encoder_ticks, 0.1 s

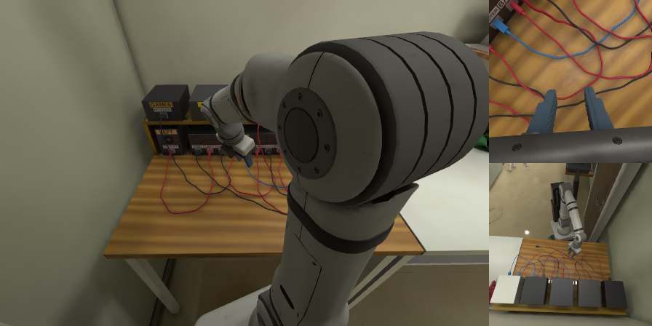R joints -2 -1 120 -25 54 81, 468 -62 937, 17 -34 -93, -91 -42 -1, 33. Torso joints 319. Base. Head -21 41. Camera 2 119 1359, 70 -27 -66, -36 -93 0
2025,2034,3414,1765,2667,2967,33,319,0,0,2048,1806,2514

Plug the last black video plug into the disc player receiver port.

2090,2000,3468,1757,2659,2990,33,319,0,0,2048,1807,2514
